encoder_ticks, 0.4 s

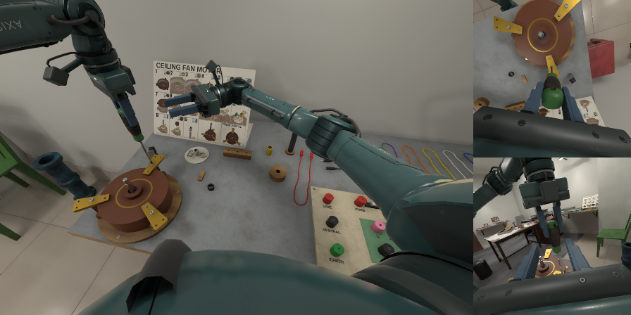R joints 70 20 -65 51 -26 72 -90, 578 5 253, -14 99 0, 99 14 1, 48. L joints 111 18 -108 64 -67 89 -17, 564 113 251, 0 0 -100, 87 50 0, 32. Torso joints 397. Base. Head -18 46. Camera 105 -25 507, 66 -22 -72, -32 -95 0
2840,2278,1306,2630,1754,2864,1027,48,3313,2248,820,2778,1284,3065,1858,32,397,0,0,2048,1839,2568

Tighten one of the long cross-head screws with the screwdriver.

2841,2276,1306,2627,1754,2865,1026,48,3275,2255,887,2779,1226,3092,1221,0,397,0,0,2048,1839,2568
